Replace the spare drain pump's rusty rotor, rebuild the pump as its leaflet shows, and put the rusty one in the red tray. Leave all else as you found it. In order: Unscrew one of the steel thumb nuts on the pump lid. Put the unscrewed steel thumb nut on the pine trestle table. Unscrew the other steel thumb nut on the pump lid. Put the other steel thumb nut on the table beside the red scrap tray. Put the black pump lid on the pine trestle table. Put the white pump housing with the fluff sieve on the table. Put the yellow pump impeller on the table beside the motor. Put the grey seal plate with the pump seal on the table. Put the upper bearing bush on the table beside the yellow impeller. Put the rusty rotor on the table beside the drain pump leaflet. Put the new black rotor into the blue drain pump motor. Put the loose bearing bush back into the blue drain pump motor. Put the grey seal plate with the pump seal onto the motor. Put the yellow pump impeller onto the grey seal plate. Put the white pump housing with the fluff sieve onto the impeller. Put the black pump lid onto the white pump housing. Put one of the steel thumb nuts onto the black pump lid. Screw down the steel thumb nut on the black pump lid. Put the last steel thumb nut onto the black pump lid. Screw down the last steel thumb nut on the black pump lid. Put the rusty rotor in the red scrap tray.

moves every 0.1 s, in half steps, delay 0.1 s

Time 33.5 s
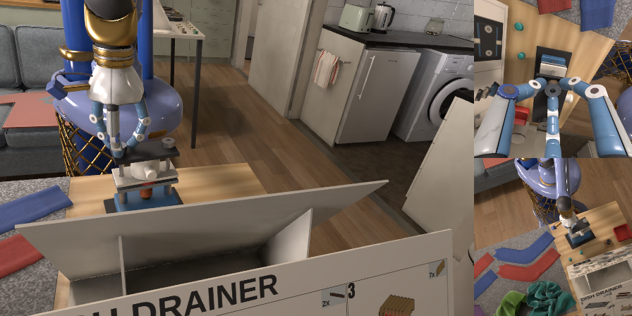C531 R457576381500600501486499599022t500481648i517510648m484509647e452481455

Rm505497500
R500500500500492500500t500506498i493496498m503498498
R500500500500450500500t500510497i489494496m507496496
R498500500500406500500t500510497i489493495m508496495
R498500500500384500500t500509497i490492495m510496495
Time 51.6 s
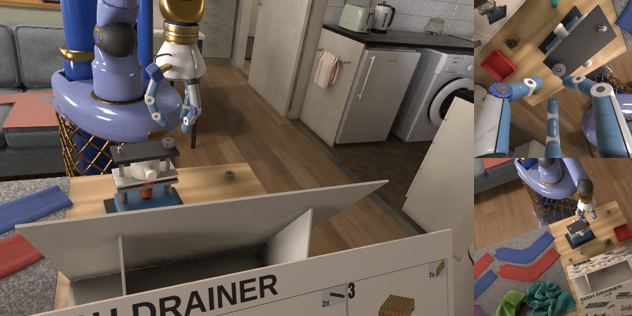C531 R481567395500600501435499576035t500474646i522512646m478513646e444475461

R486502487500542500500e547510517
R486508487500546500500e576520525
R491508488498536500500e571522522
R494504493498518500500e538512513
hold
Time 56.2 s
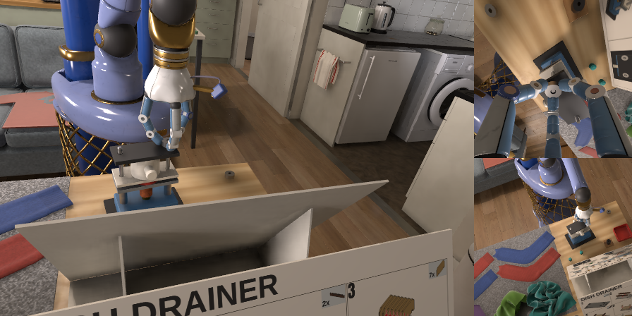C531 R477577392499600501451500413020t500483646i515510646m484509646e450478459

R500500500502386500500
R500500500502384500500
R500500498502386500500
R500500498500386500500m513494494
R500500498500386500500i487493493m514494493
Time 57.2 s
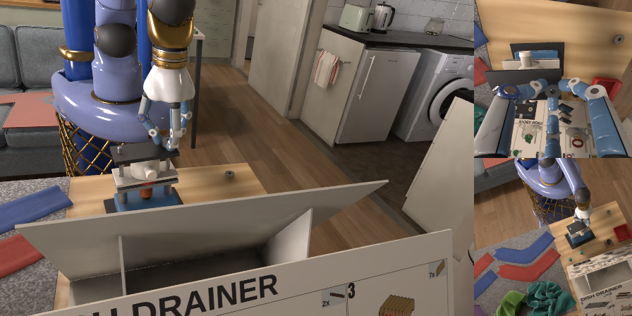C531 R477577392500600501599500513020t500483646i515509646m484509646e441477454

R502502500500384500500
R500500500500384500500
R502500500502388500500
R502502500502388500500
R500502502500386500500
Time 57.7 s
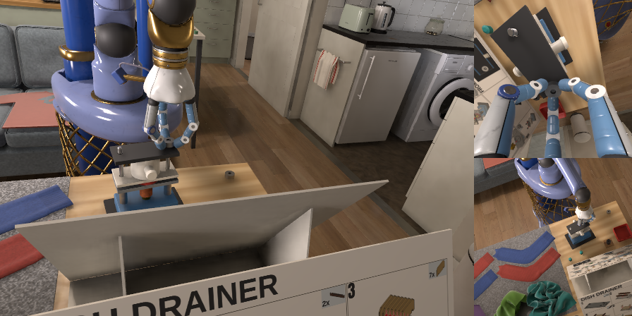C531 R477577391499600501547499588020t500483646i515509646m485509646e439477452

R500500502500386500500
R500500502502390500500
R500502502502414500500
R500502502500438500500
R500504502502450500500e462508472
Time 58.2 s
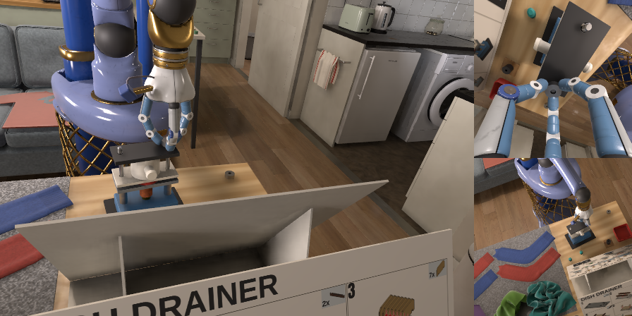C531 R477577391499600501458499591020t500483646i515509646m485509646e435478450

R501506504502454500500e430520449
R500504502502460500500t499511495i485494493m512495494e423528445
R500502502500476500500e450520465
hold
hold
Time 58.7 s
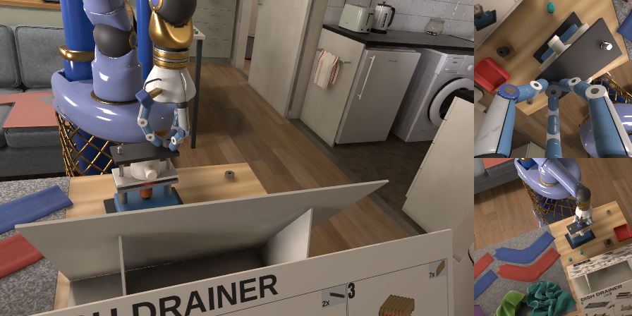C531 R477576391499600500431499572020t500483646i515510646m485510646e422482441

Rt499510495i486494493
Rt500505498i493497497m506497498
R500502502500512500500t500499500i500500501m500500501e492504494
R500500502500554500500i501500500m499501500
R499500502500596500500t500498500i501501500m498501500
R500496502500618500500t500498500i501502499m498501499
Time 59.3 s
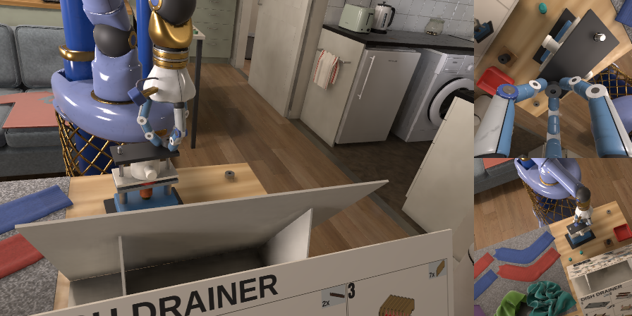C531 R477577392499600501460499592023t500481647i517510647m484511646e423481442

R500492500500622500500t500497500i502502500m497501500
R500490500498620500500t500494500i505503500m495502500
R500492500498620500500t500494500
R500494500498622500500t500496500m496501500
R500494500500620500500
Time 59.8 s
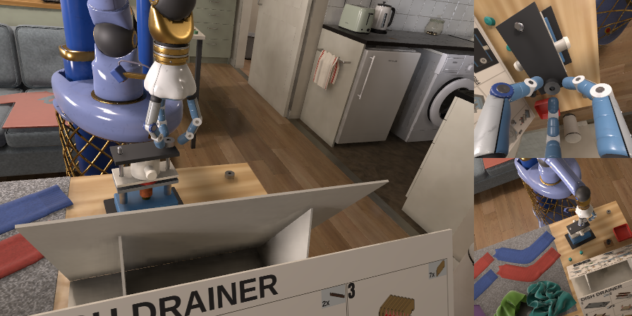C531 R477575392500600500566500575035t500473647i522513646m479513646e429478447

R500496500500620500500i501500500
R500498500500620500500
R500500500500618500500
R500500500500618502500
R500500500500620502500
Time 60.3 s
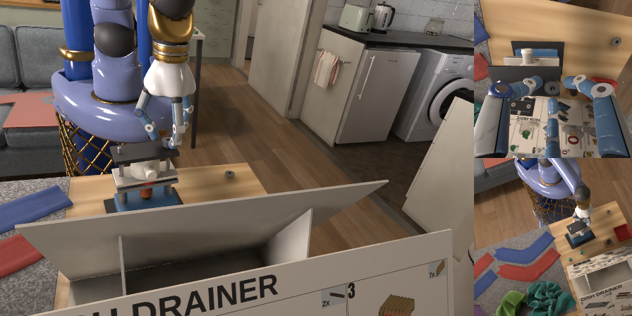C531 R477574392500600501597501476037t500473647i523513646m477513646e434477450

R500500500498622500500
R500500500498620500500
R500500500498620500500
R500500500498620500500
R500498500498620500500
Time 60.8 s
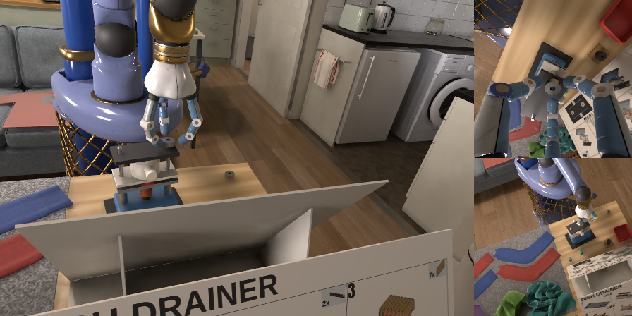C531 R478575392499600501531501405037t500473647i523513646m477513646e437477452

R498498500500620500500
R500500500500620498500
R500500500498620500500
R500500500498620500500
R500504500498620500500e507500504
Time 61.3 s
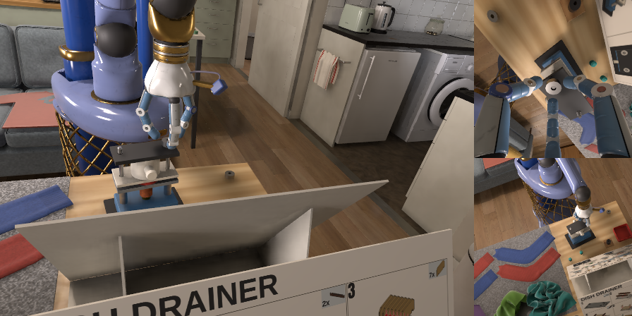C531 R478575392499600501421500438037t500473647i523513646m477513646e441477455

R500506500498620500500t500502500i499499500m501500501
R498506500500620500500t500503499i496498499m503499499
R500506500500620500500t500502500i499499500m501500500
R500508500498618500500t500503499i497498499m503498499
R500508500498614500500t500506498i493496497m507496497
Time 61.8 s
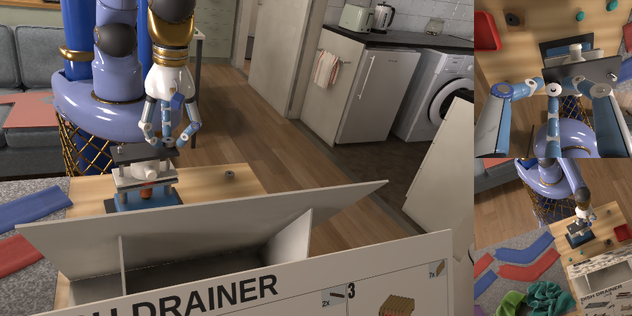C531 R477577392500600501410499543032t500476646i521512646m479512646e445477456

R500504502498588500500t500499501i501500501m500500501
R500500500500562500500t500498501
R500500500500548500500i504503502
R498502500500544502500e539508517
R498500500500544502500t500501500i498500500m501499500e574516533
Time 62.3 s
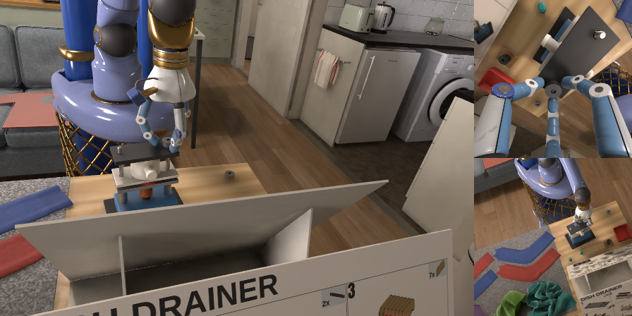C531 R477577392500600501448499585032t500476647i521512647m479512647e447477457

R504496501498532500500t500505500i496498500m504497500e566516533
R502498500498516500500
R498500499500506500500t500505500i495497500m505498500
Ri496497500m505498500
Rt500499500i495497500m501500500
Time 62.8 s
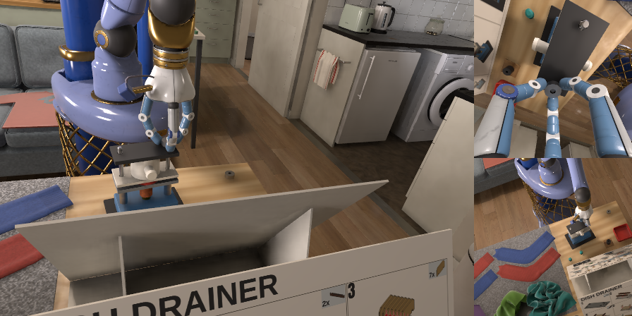C531 R477577392499600501466499594022t500481647i517510647m484510647e458480462

Rt500503499i496498498m504497498
R500500500500498500500t500507497i492495495m508495495
R500500500500464500500t500508497i492495495m510494495
R500500500500416500500
R500498500502388500500t500507497i492495496
R500498500502380500500t500508496i491494495m510495495
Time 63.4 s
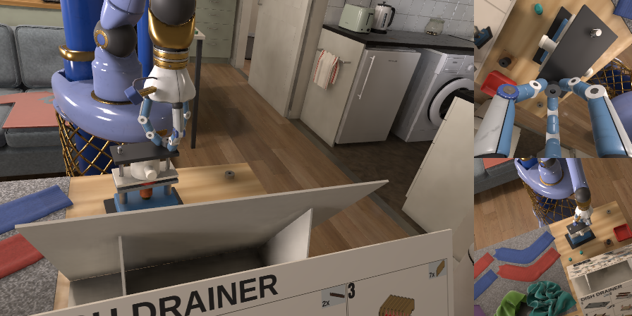C531 R477577392499600501432499574020t500482646i515509646m484508646e455479461

R500500500500378500500t500509496i489493494m512494494
R500500500500380500500t500509496i489492494
R500498500502380500500
R500498500502380500500
R500500500502380500500i489491494
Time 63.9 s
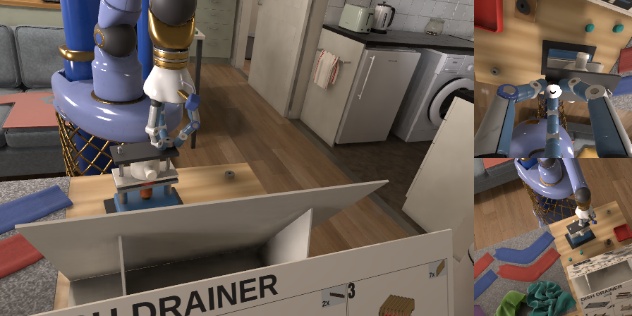C531 R477577392499600501404499472020t500482646i515510646m484509646e450478458

R500500500502378500500
R502500501502380500500
R502500501502380500500
R500500502502380500500
R500500502502380500500
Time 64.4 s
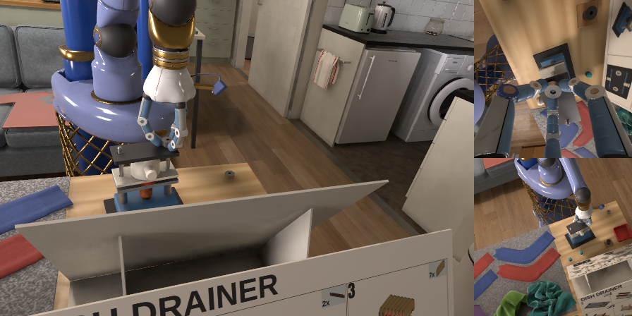C531 R477577392499600501473501404020t500482646i515510646m484509646e446478457

R500500502502378500500
R500500502502378500500
R500500502502380500500
R500500502502380500500i490490494m513494493
R500500502502378500500
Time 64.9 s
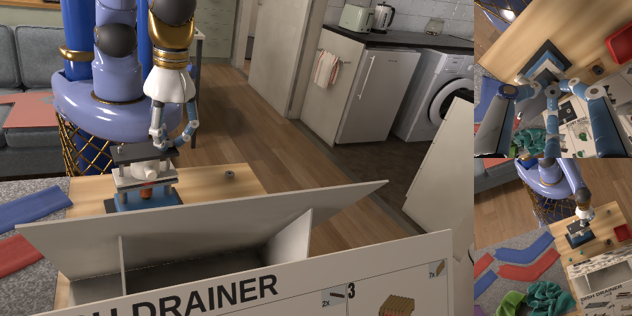C531 R477577392499600501582501442020t500482646i514510646m484509646e442477454

R500500502502380500500
R500500502500380500500
R500500502500380500500
R498500500502378500500
R500500500502380500500
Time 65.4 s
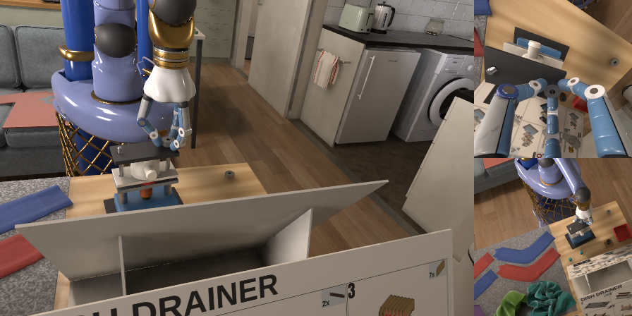C531 R478577392500600501588500548020t500481646i515509646m484508646e438477452

R500500500500380500500
R498500500500378500500
R500500500500380500500
R500500500502380500500
R500500500502400500500t500510496m511494495
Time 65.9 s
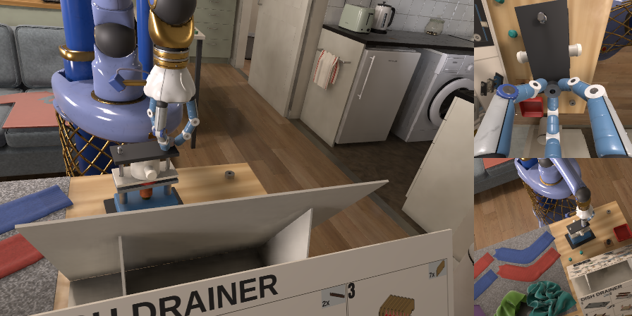C531 R477577392499600501496499600020t500482646i515509646m485509646e434478450

R500500500500428500500
R500502500500444500500e485502489
R500504502502450500500t500509496i490492494e455514466
R500504500502452500500e429526447
R500502500500470500500i489492493e443524458
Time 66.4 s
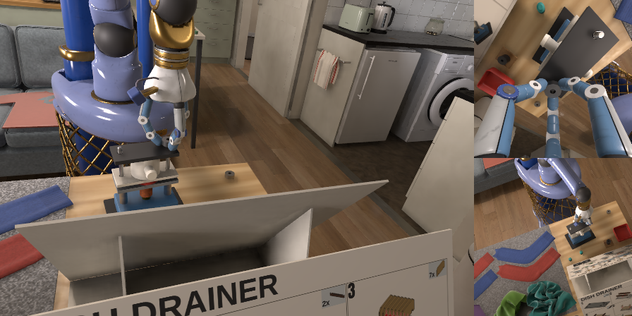C531 R477577392499600501438499578020t500482646i516508646m485508646e425480443

R502502500500488498500i489492494
Rt500510496
hold
Rt500508497i491493495m508495496
R500502500500504502500t500503499i496497499m503498499
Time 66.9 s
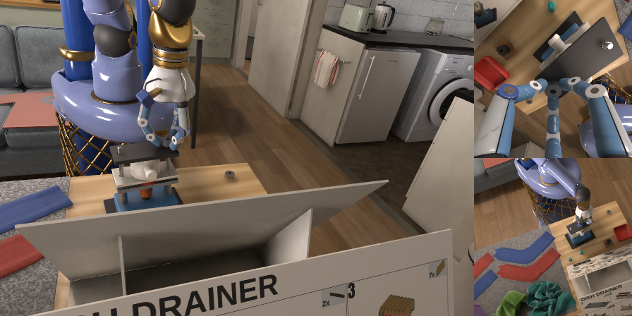C531 R477577392500600500430499571020t500482646i516509646m485509646e421482441

R500502500500510502500t500499500i501500500m499500500e496504493
R500500500500548500500t500499500i501501500m499501500
R500498500500594500500t500498500i501501500m498501500
R500496500498616500500t500498500i502501500m498501500
R500492500498620500500t500495500i504503500m495503500
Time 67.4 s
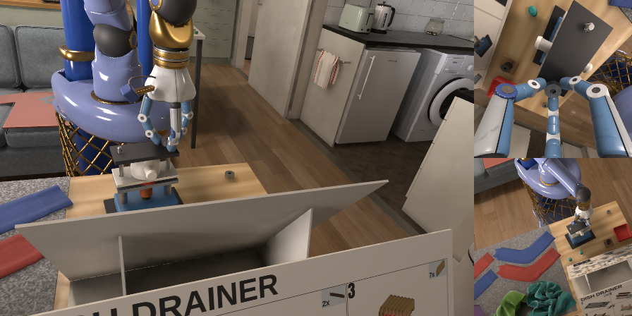C531 R477576392499600501480499598025t500479647i519510647m483510646e424481443

R500490500498620500500t500495500i505504500m495503500
R500492500500618500500t500496500i504503500m495502500
R500494500500620500500t500498500
R500494500498620500500
R500496500498620500500
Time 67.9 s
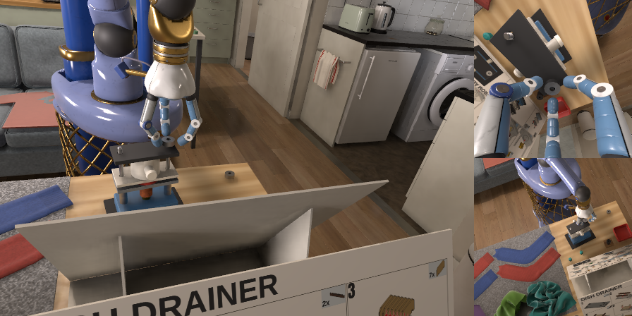C531 R477575392500600501572500570036t500474647i523513647m477513646e429478447

R500498500500620500500
R500500500500620500500
R500500500500620500500
R500500500500620500500
R498500500498620500500
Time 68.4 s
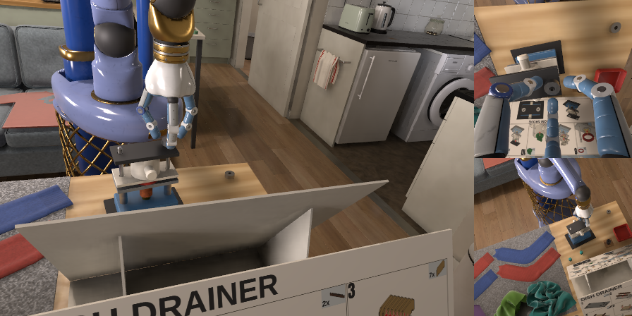C531 R478574392500600501590501456037t500474647i523513647m477513646e434477451

R500500500499620502500
R500498500500618500500
R500500500500620500500
R500500500498620500500
R500498500498620500500
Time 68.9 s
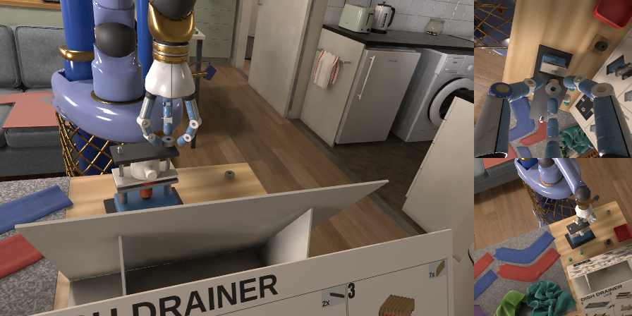C531 R477574392499600501512501401037t500474647i523513647m477513646e438477453

R500498500498620500500
R498500500498620500500
R500500500498620500500e505500505
R500502500498622500500
R500506500500620500500t500502500i498499500m502499500
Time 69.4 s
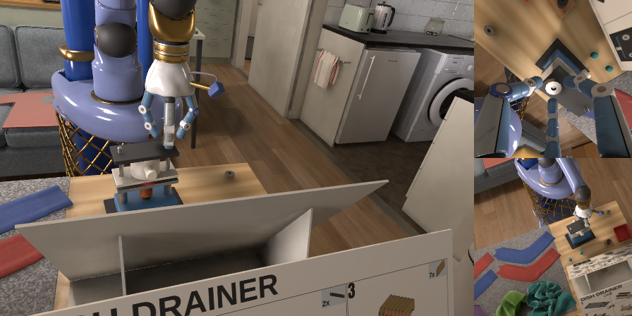C531 R477574392499600501416500446037t500474647i523513647m477513646e441477455

R500508500500620500500t500503499i496498499m504498499
R500508500498620500500t500501500i498499500m501500500
R500506502498618500500
R500506500498616500500
R500504500498592500500
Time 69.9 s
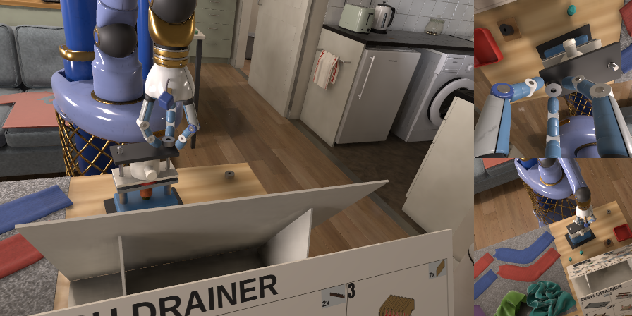C531 R477577392500600501419499559033t500475647i521512647m479512646e445477456

R500502500498564500500
R500500500500548500500
R498500500500546500500e537506516
R498500500500544500500e572514534
R502498501500532500500t500505500i496497500m504498500e568516533
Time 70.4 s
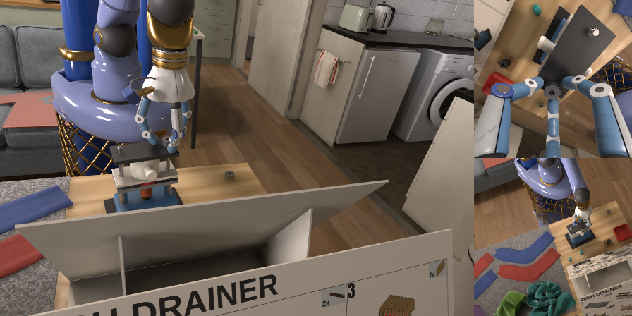C531 R477577392500600501455499589033t500475647i521512647m479513646e449478458

R501496498498518500500
Rt500505500i496497500m504498500
Rt500505500i495498500m504497500
Rt500503500i495498500m504497500
Rt500500499i499500499m504497500
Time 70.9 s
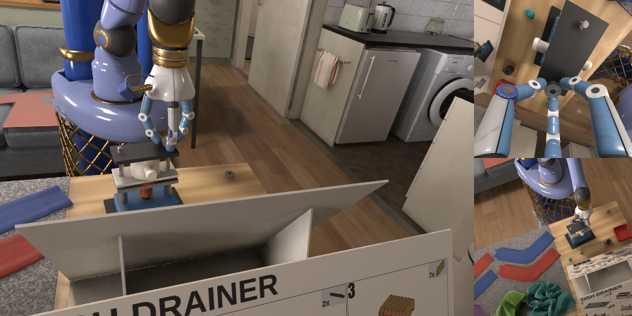C531 R477577392500600501466499594023t500481647i517510647m484509647e458480462

R500500502t500502499i497498499m501500500
R500500502500470500500t500507497i493496496m505497497
R500500500500422500500t500510497i489494495m508496496
R500500500502388500500t500510496i488493494m508495495
R500500502502380500500t500510496m510495495
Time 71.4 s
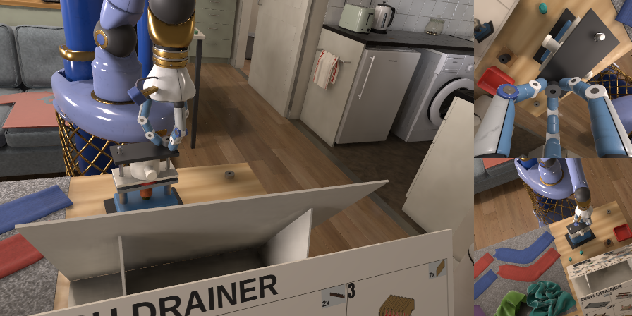C531 R477577392500600501434499575021t500481647i516510647m485508646e456479462

R500500502500378500500t500510495i487491493m511494494
R500500502500378500500t500511495m512494494
R500500502502378500500
R500500500502380500500t500510496
R500500500500378500500
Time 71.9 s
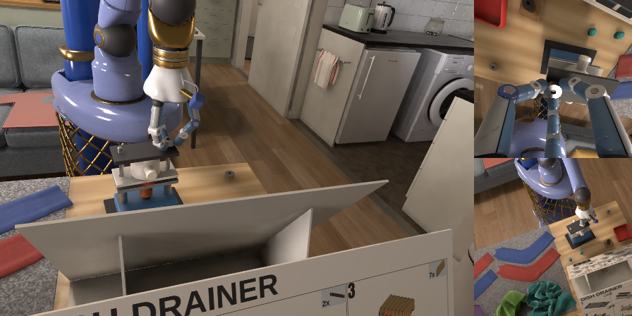C531 R477577392499600501407500463020t500482646i516510647m485509646e450478458

R500500500500378500500
R500500502502380500500
R500500500502380500500
R500500500502378500500
R500500500502380500500
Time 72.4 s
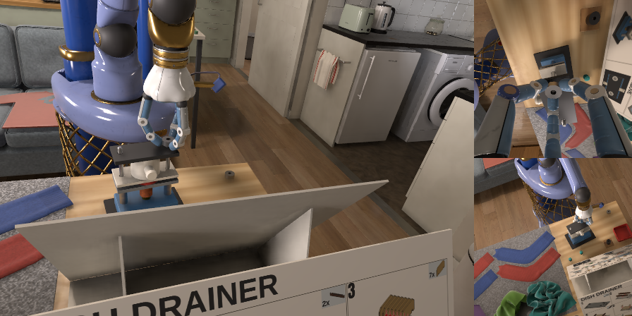C531 R477577392500600501481501402020t500483646i515510647m484509646e446477457

R500500500502378500500
R500500500500380500500
R500500500500378500500
R500500502500378500500
R500500500502378500500
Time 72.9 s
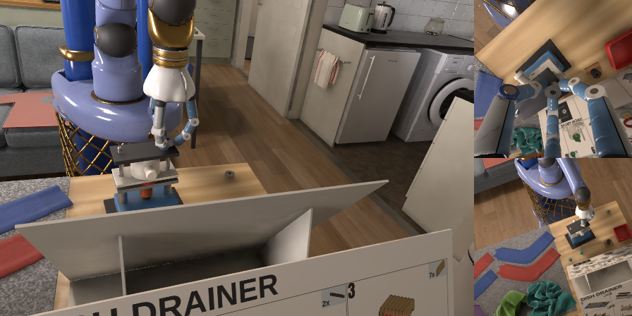C531 R477577392500600501580501440020t500482646i515509646m484509646e442477455

R500500500502380500500
R502500500500380500500i489491494m513494493
R502500501500378500500
R502500501502378500500
R500500500502378500500
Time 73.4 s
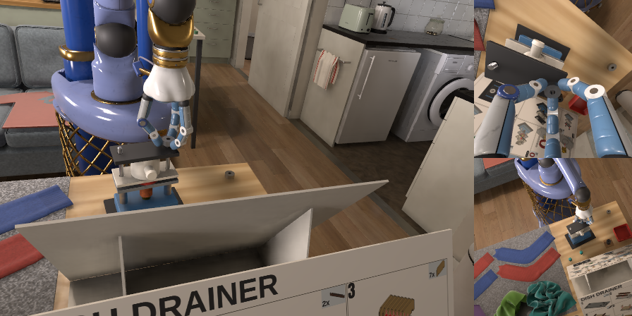C531 R477577392500600501589500546020t500482647i515508646m485508646e439477453

R500500502500380500500
R500502502500380500500
R500502502500380500500
R500500502502380500500
R500500502502396500500
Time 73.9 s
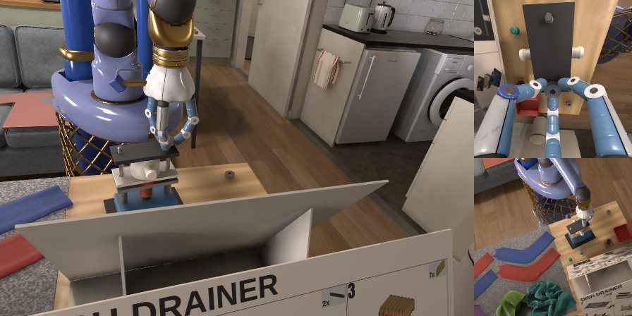C531 R477576392499600501487499599020t500482647i516508647m485509646e434478450

R500502502502424500500
R500502502500444500500
R500504502502450500500e459512469
R501504504502452500500i487494494m511493495e424526442
R500502502502468500500e435526454
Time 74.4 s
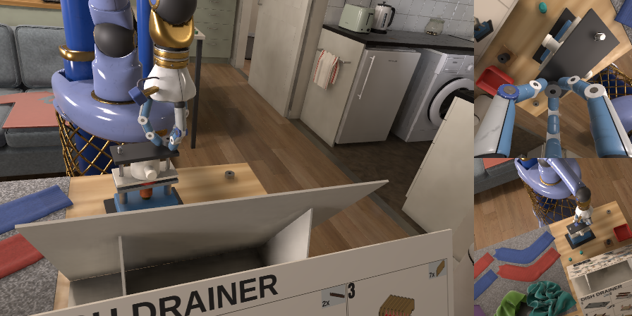C531 R477576392499600501438499579020t500482647i517507647m486509645e430479447

R502502501500486500500
hold
hold
R500504502502504500500t500509496i489494494m509494495
R500502502500514500500t500504498i495497498m504498498e490504492
